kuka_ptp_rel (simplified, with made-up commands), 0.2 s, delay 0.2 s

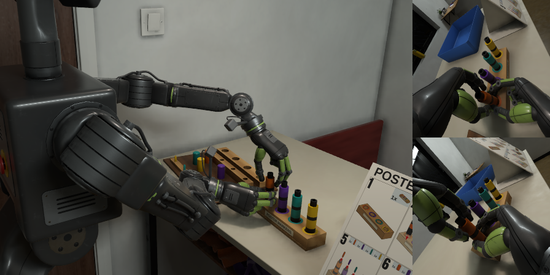R joints 45 -14 -77 48 146 97 5, 594 19 821, 96 0 -27, 0 -100 0, 17, tips 16 30 124, 25 62 125, 8 62 125, -10 43 56, -22 42 51. L joints 78 20 -85 63 95 -52 -27, 601 23 865, 0 0 -100, -44 90 0, 31, tips 15 -24 124, 24 -71 126, 6 -70 125, -10 -41 60, -22 -39 55. Torso joints 392. Base. Camera -164 -784 1405, 53 77 -36, 83 -56 2

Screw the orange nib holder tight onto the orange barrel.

R: PTP_REL {A1 -0.01, A2 -0.09, A3 -0.02, A4 -0.20, A5 -0.01, A6 -0.08, A7 0.08}
R: GRIP(2.1)
L: PTP_REL {A1 -1.37, A2 -0.35, A3 1.47, A4 4.87, A5 -17.04, A6 -5.63, A7 26.64}
L: GRIP(31.1)
L: SET_little({little_x 0.9, little_y -0.1, little_z 1.4})
